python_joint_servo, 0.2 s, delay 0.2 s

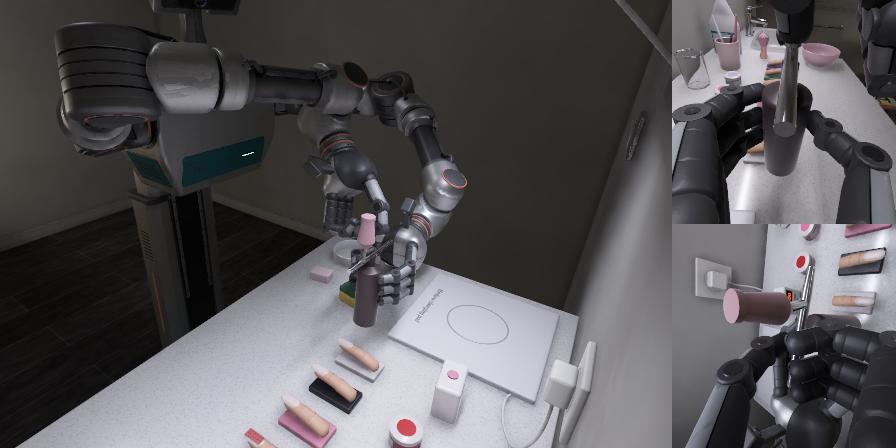R joints 112 25 -103 102 -120 93 72, 637 -162 1080, 68 -35 -65, -73 -19 -66, 0, tips 0 0 145, 23 11 108, 0 12 108, -23 11 108. L joints 97 5 -122 60 -144 -42 -24, 642 -167 1002, 0 -99 -15, -100 0 1, 34, tips 0 27 145, 23 -24 146, 0 -24 146, -23 -24 147. Torso joints 667. Camera 895 -662 1377, -49 75 -44, 83 56 3
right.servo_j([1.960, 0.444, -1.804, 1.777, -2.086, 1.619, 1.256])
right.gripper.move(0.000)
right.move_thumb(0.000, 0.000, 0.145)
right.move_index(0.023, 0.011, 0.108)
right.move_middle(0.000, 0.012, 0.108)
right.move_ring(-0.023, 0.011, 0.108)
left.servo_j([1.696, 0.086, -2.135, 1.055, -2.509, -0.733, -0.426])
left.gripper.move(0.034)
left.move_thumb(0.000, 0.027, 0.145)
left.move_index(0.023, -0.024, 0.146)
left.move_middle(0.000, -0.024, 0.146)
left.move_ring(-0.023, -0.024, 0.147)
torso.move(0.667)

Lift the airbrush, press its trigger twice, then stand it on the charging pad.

right.servo_j([1.995, 0.439, -1.797, 1.780, -2.047, 1.634, 1.248])
right.move_thumb(0.000, 0.003, 0.144)
right.move_index(0.023, 0.011, 0.109)
right.move_middle(0.000, 0.011, 0.108)
right.move_ring(-0.023, 0.011, 0.109)
left.servo_j([1.701, 0.092, -2.135, 1.066, -2.506, -0.724, -0.433])
left.gripper.move(0.019)
left.move_thumb(0.000, 0.005, 0.137)
left.move_index(0.023, -0.011, 0.143)
left.move_middle(0.000, -0.012, 0.143)
left.move_ring(-0.023, -0.012, 0.143)
torso.move(0.668)
